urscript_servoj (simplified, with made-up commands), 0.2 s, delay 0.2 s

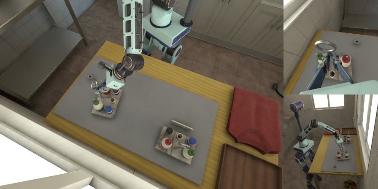R joints -7 43 29 94 -78 59 -63, 653 123 166, 52 -43 -74, -63 -77 0, 10. Torso joints 420. Base. Camera 735 506 803, -32 -29 -90, -71 71 2
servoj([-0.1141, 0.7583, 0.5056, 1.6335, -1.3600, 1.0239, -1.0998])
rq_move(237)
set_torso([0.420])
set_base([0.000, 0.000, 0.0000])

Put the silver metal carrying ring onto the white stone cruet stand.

servoj([-0.1168, 0.7654, 0.5002, 1.6369, -1.3688, 1.0166, -1.0888])
rq_move(255)
